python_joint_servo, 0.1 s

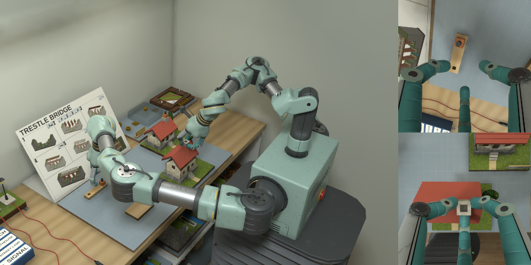R joints 107 33 -101 127 -138 100 6, 487 -119 157, 46 -1 -89, -46 -86 -23, 20, tips 0 -20 146, 16 9 146, -14 8 146. L joints 91 23 -88 61 -129 105 -131, 663 185 102, 14 0 -99, -71 -70 -10, 51, tips 0 34 147, 29 -17 147, -29 -16 147. Torso joints 294. Base. Camera -225 998 1134, 42 -71 -57, -84 -54 5
right.servo_j([1.870, 0.582, -1.757, 2.214, -2.406, 1.741, 0.103])
right.gripper.move(0.020)
right.move_thumb(0.000, -0.020, 0.146)
right.move_index(0.016, 0.009, 0.146)
right.move_middle(-0.014, 0.008, 0.146)
left.servo_j([1.588, 0.403, -1.529, 1.065, -2.243, 1.826, -2.279])
left.gripper.move(0.051)
left.move_thumb(0.000, 0.034, 0.147)
left.move_index(0.029, -0.017, 0.147)
left.move_middle(-0.029, -0.016, 0.147)
torso.move(0.294)
base.move(0.000, 0.000, 0.000)

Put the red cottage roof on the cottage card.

right.servo_j([1.860, 0.588, -1.750, 2.203, -2.388, 1.730, 0.093])
right.gripper.move(0.006)
right.move_thumb(0.000, -0.007, 0.140)
right.move_index(0.001, -0.003, 0.137)
right.move_middle(-0.001, 0.001, 0.139)
